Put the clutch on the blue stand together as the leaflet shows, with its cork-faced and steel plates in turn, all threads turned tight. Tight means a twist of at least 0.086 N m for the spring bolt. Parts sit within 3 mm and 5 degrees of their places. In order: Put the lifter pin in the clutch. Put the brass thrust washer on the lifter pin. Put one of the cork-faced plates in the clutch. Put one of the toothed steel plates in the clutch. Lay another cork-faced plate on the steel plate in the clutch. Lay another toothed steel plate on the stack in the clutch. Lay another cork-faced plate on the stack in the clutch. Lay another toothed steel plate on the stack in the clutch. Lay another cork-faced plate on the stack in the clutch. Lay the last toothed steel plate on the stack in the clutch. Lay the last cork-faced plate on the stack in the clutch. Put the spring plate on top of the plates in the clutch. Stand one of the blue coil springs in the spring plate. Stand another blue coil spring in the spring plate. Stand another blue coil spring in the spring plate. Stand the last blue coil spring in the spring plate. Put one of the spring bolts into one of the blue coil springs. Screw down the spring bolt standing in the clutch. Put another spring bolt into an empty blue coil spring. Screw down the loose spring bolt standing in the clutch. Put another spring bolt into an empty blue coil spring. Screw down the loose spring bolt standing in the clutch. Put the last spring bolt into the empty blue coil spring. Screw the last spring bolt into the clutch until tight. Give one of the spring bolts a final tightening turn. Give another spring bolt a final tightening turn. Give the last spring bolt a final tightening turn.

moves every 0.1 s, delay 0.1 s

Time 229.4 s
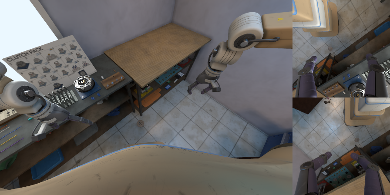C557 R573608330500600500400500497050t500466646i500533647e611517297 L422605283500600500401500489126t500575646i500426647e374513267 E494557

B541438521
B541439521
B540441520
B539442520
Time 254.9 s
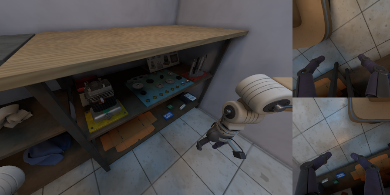C539 R584610283500600501400500509050t500466646i500533647e630528263 L429642261500600500401500510089t500554646i500448646e381551270 E501539

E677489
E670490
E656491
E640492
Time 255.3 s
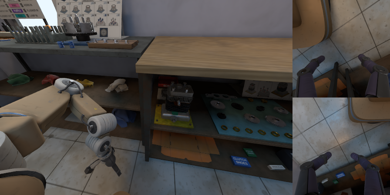C536 R599611213501600500434500575050t500466646i500533647e619529166 L472643303499600500435500576089t500554646i500448646e443552342 E544537

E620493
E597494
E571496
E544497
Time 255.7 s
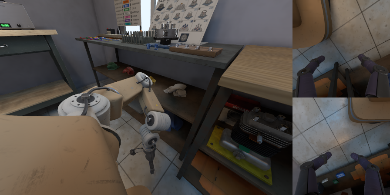C534 R580612168501600500479500598050t500466646i500533647e574530117 L512644309500600500480500598089t500554646i500448646e506553356 E574535

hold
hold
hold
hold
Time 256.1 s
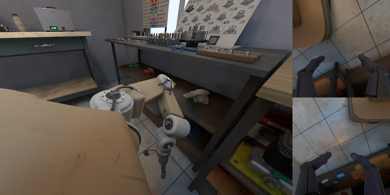C534 R572612159501600500490500599050t500466646i500533647e561530110 L521644307500600500491500600089t500554646i500448646e521553355 E580534

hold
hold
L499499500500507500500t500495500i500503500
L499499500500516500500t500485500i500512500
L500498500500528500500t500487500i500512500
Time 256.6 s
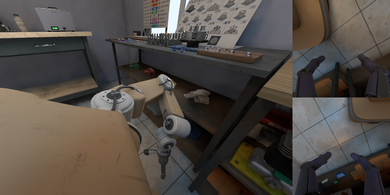C534 R572612159501600500490500599050t500466646i500533647e561530110 L521644307499600500502500600081t500548646i500451646e521553355 E580534

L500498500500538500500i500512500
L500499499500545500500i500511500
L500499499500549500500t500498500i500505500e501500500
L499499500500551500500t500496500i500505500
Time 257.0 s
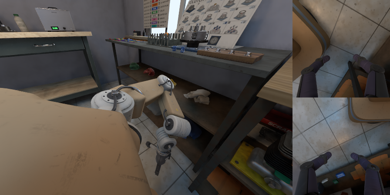C534 R572612159501600500490500599050t500466646i500533647e561530110 L521644307499600500561500579059t500540646i500464647e521554355 E580534

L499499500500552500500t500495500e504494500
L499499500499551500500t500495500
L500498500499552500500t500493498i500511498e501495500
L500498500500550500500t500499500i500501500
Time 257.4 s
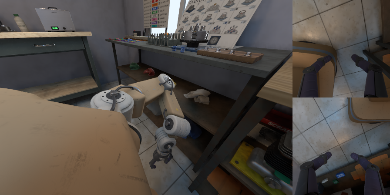C534 R572612159501600500490500599050t500466646i500533647e561530110 L521644307500600500599500515049t500533646i500468646e521552355 E580534

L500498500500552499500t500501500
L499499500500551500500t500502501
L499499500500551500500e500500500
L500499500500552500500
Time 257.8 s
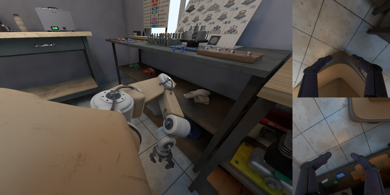C534 R572612159501600500490500599050t500466646i500533647e561530110 L521644307500600500582500443050t500534646i500468646e521552355 E580534

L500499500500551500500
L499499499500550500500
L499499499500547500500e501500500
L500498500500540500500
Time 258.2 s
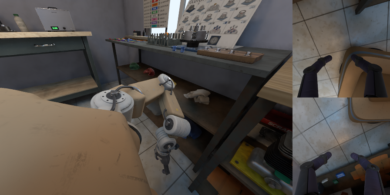C534 R572612159501600500490500599050t500466646i500533647e561530110 L521644307500600500523500403050t500534646i500468647e521553355 E580534

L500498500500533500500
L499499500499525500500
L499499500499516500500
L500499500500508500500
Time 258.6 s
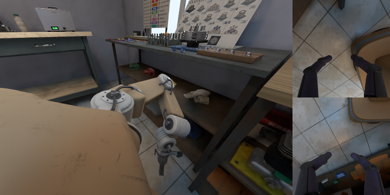C534 R572612159501600500490500599050t500466646i500533647e561530110 L521644307500600500485500401050t500534646i500468647e520553355 E580534

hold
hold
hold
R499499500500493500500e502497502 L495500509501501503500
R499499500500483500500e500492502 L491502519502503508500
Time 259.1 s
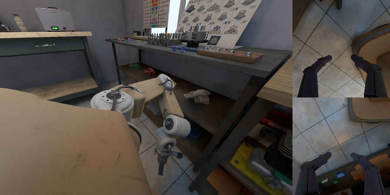C534 R572612159501600500489500599050t500466646i500533647e561530110 L521644307499600500482500402050t500534646i500468647e520552356 E580534

R500498500500471500500e500484502 L489503526503504511500
R500498500500462500500e499478505 L488504528503505512500e492494505
R500498500500455500500e499481505 L488504528504505512500
R499499500500451500500 L487504528504505513500
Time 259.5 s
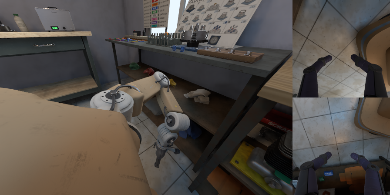C534 R572612159501600500445500584050t500466646i500533647e560522112 L516646319483598505476501403050t500534646i500468647e515550359 E580534

R499499500500449500500 L487504528504505513500
R499498500500449500500e501498500 L488503528504505512500
R499499500500449500500 L489503524503504511500
R500499500500449500500 L491502520502504509500e506498496
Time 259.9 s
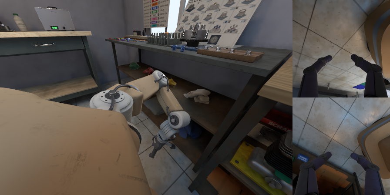C534 R572611159500600500403500524050t500466646i500533647e560521112 L510647331466593512469501405050t500534646i500468647e515550359 E580534

R500499499500448500500 L495501512502502505500
R499498499500449500500
R499499500500449500500 L499499500
R499499500500448499500e501498502
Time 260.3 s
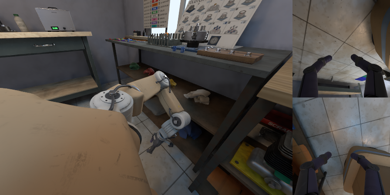C534 R572612159500600500413500450050t500466646i500533647e561522112 L508649335460591514467500406050t500534646i500468647e516550358 E580534

R499499500500451499500
R499498500500452500500
R500498500500459500500
R500499500500467500500
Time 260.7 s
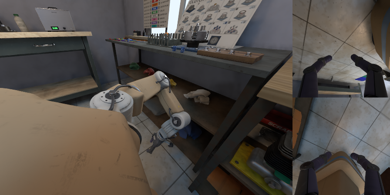C534 R572612159500600500468500405050t500466646i500533647e561521112 L508649335460591514467500406050t500534646i500468647e516550358 E580534

R499499499500476500500
R499499499500484500500e500497500
R499499500500492500500
R500498500500497500500
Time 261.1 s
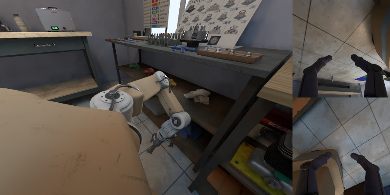C534 R572612159500600500499500400050t500466646i500533647e560520112 L508648335460591514467500406050t500534646i500468647e516550359 E580534

R500498500
hold
hold
hold
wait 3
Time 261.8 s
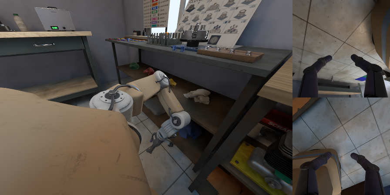C534 R572611159500600500500500400050t500466646i500533647e560520112 L508648335460591514467500406050t500534646i500468647e516550359 E580534

R499504500503506502500t500505500i500495500 L500500498501493498500
R499510502506513504500 L500501496502485496500
R499517503510522506500 L501502493504476494500
R499521504513528508500t500507499i500489498 L501503492505469493500
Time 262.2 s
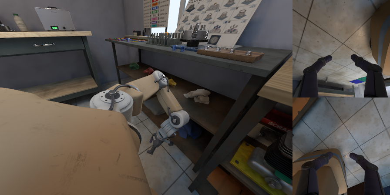C534 R572615160496600506487505401043t500470646i500529647e559522110 L508649334462592510481503402050t500534646i500468647e514550359 E580534

R498524504515531509500t500501500i500499500 L501504491505465492500e484499507
R498525505515532509500 L500504490505464491500e482498507
R498525505515533509500 L500504490505463491500
R497526505516533510500 L501504490505463491500
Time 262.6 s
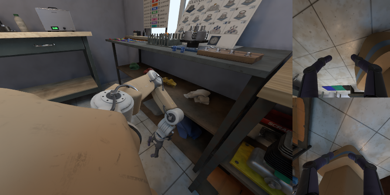C534 R572628163491594533438520424039t500472646i500527646e551536100 L510652329472596499540511409050t500534646i500467647e506551363 E580534

R497526505516533510500 L500504490505464491500
R497526506516533509500 L500504489506463491500
R496526506515533509500 L501504489506463491500
R496525505515533509500 L501504490505464491500
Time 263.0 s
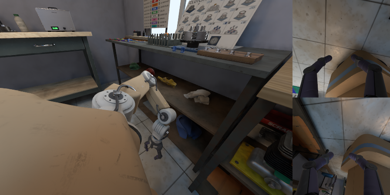C534 R571639166499583555408521467040t500471646i500528647e543546094 L510654324486599496582509443050t500534646i500467647e499553365 E580534

R496526505516533509500 L500504490505466491500
R496525506516533509500 L500503491504470492500e500505499
R496523506514530508500 L500502493503477494500
R496519505512526507500 L500501496502485496500
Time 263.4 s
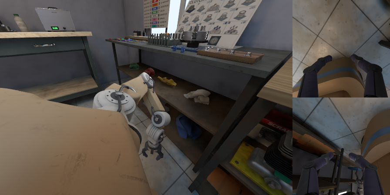C534 R570649169515572567401510511040t500471646i500528647e539552093 L511656321497600499598502481050t500534646i500467647e497554365 E580534

R497514504510520505500 L499500498501492498500
R497510504507515504500
R499504503
R499500502502502500500
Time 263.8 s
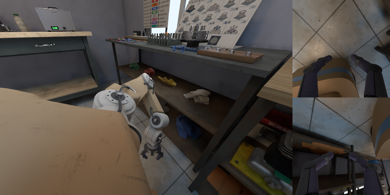C534 R569655170528566570407500537040t500471646i500528647e538560094 L511656320500600500600500491050t500534646i500467647e498555365 E580534

hold
hold
E499500
E487502
E464504
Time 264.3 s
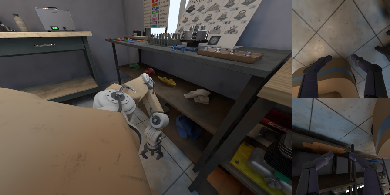C534 R569655171528565571407500537040t500471646i500528647e538560095 L511656320500600500600500492050t500534646i500467647e497555365 E580534

E434506
E403509
E375512
E355514
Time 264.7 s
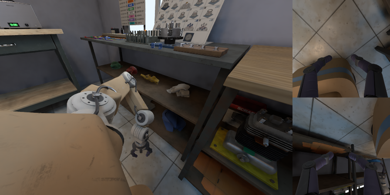C535 R583654192506565576400500509040t500471646i500528647e575559111 L484655319500600500598500520050t500534646i500467647e458554357 E563536

E342515
E336515
E341515
E353514
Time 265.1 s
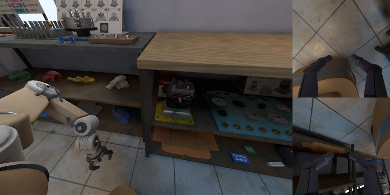C539 R588653250458565563417500445040t500471646i500528647e633558182 L431654288500600500564500577050t500534646i500467647e387553302 E525540

E372512
E397509
E429506
hold
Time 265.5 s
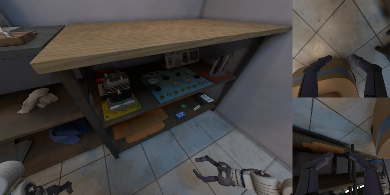C542 R565652291431565533457500410040t500471646i500528647e638557255 L411653243500600500515500599050t500534646i500467647e366552233 E494542

hold
hold
hold
hold
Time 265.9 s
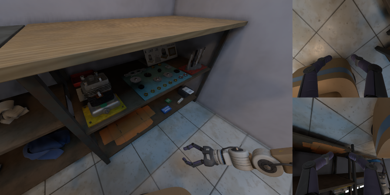C542 R559651297429565526465500406040t500471646i500528647e636557268 L411653235500600500506500600050t500534646i500467647e367552220 E489543

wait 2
B500501501
B498507507
B496515515
B493524524
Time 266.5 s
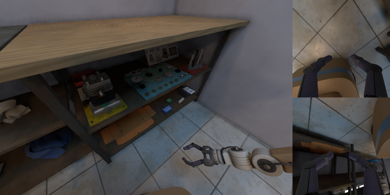C542 R559651297429565526465499406040t500471646i500528647e635557267 L410653235500600500506500600050t500534646i500467647e366552220 E489543

L500500500 B491533533
B488541541
B486548548
B484553553
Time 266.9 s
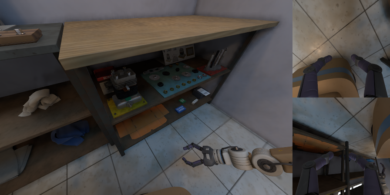C542 R559651297429565526465500406040t500471646i500528647e635557267 L410653235500600500506500600050t500534646i500467647e366552220 E489543

B482558559
B480564565
R500498500 B480565565
B479566567
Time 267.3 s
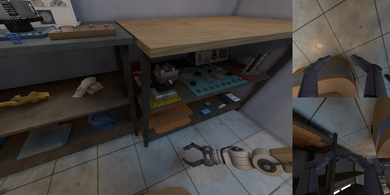C542 R559651297429565526465499406040t500471646i500528647e636557267 L411653235500600500506500600050t500534646i500467647e367552220 E489543

B478567568
B479565566
B480563564
B482559559
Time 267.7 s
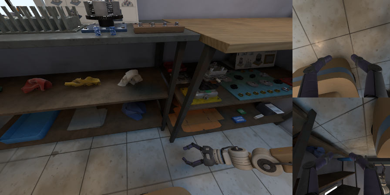C542 R559651297429565526465500406040t500471646i500528647e636557267 L411653235500600500506500600050t500534646i500467647e367552220 E489543

B484554554
B485549550
B487542542
B490534533
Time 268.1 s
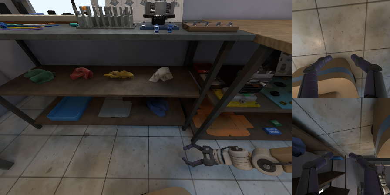C542 R559651297429565526465500406040t500471646i500528647e636557268 L411653235500600500506500600050t500534646i500467647e367552221 E489543

B493525525
B496516517
B498507508
B500502504
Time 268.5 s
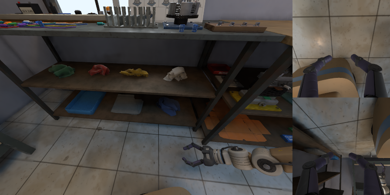C542 R559651297429565526465500406040t500471646i500528647e636557268 L411653235500600500506500600050t500534646i500467647e367552221 E489543

B503501509
B505502517
B507502524
B509503530
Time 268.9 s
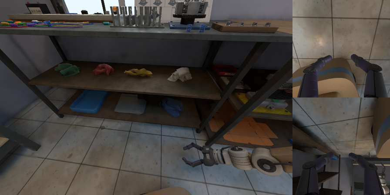C542 R559651297429565526465500406040t500471646i500528647e636557268 L411653235500600500506500600050t500534646i500467647e367552221 E489543

B511504538
B512506545
B514507551
B516507557
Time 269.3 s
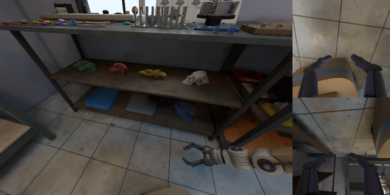C542 R559651297429565526465500406040t500471646i500528647e635557268 L411653235500600500506500600050t500534646i500467647e367552221 E489543

B517508564
B518509568
B519510573
B520510575
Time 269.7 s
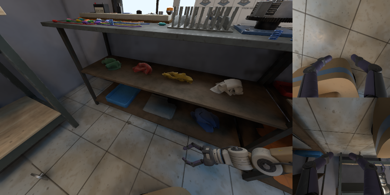C542 R559651297429565526465499406040t500471646i500528647e635557267 L411653235500600500506500600050t500534646i500467647e367552220 E489543

B521510580
B522511581
B522511583
B523512585
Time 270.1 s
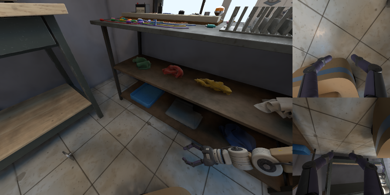C542 R559651297429565526465499406040t500471646i500528647e636557267 L411653235500600500506500600050t500534646i500467647e367552220 E489543

B523512586
B522511584
B522511586
B522511583
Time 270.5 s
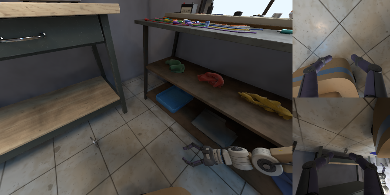C542 R559651297429565526465499406040t500471646i500528647e635557267 L411653235500600500506500600050t500534646i500467647e367552220 E489543

B522511580
B521511578
B520510573
B518509567
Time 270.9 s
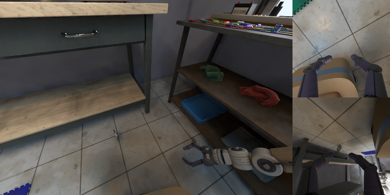C542 R559651297429565526465499406040t500471646i500528647e636557267 L411653235500600500506500600050t500534646i500467647e367552220 E489543

B517508565
B515507558
B514507553
B513506546
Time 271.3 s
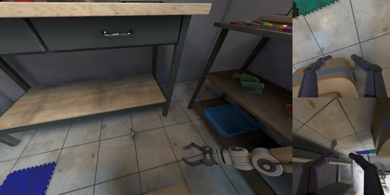C542 R559651297429565526465499406040t500471646i500528647e636557267 L411653235500600500506500600050t500534646i500467647e367552220 E489543

B511505540
B509504532
B507503525
B505502518
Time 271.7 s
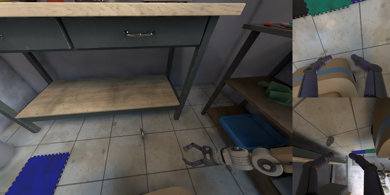C542 R559651297429565526465500406040t500471646i500528647e636557267 L411653235500600500506500600050t500534646i500467647e367552220 E489543

B503501511
B501500506
B500498509
B501495520
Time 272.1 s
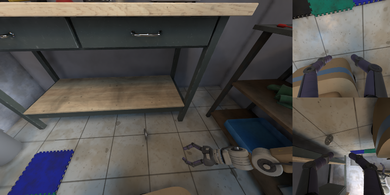C542 R559651297429565526465500406040t500471646i500528647e636557268 L411653235500600500506500600050t500534646i500467647e367552221 E489543

B503491534
B504488545
B505486555
B506484564
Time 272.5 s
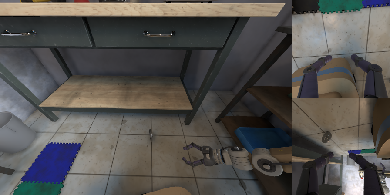C542 R559651297429565526465500406040t500471646i500528647e635557268 L411653235500600500506500600050t500534646i500467647e367552221 E489543

B506482571
B507481576
B507481578
B507481577
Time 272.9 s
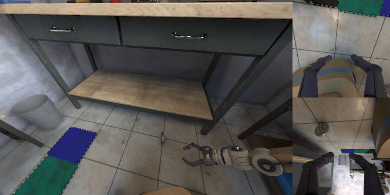C542 R559651297429565526465499406040t500471646i500528647e635557268 L411653235500600500506500600050t500534646i500467647e367552220 E489543

B507481576
B506482570
B506484564
B505487555
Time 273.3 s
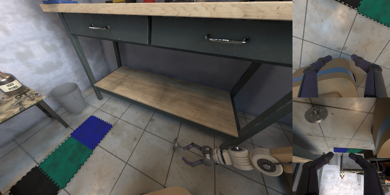C542 R559651297429565526465500406040t500471646i500528647e635557268 L411653235500600500506500600050t500534646i500467647e366552221 E489543

B504489545
B503491534
B502495520
hold
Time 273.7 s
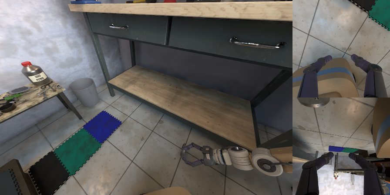C542 R559651297429565526465499406040t500471646i500528647e635557267 L411653235500600500506500600050t500534646i500467647e366552220 E489543

hold
B500500500
E490509
E470528
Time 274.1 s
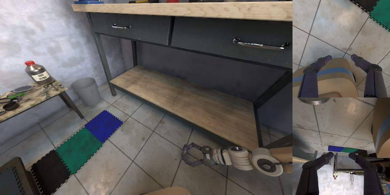C543 R558651297428565526466500406040t500471646i500528647e635557269 L411653234500600500505500600050t500534646i500467647e367552220 E488543

E449547
E442553
E456540
hold
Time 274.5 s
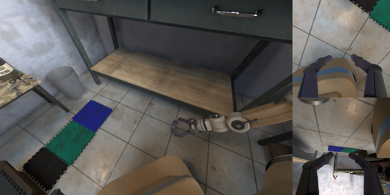C554 R543648310425565510486500401040t500471646i500528647e624553298 L412649218500600500485500599050t500534646i500467647e372548194 E476554

hold
hold
hold
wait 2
R501509499500498500500t500503500i500497500
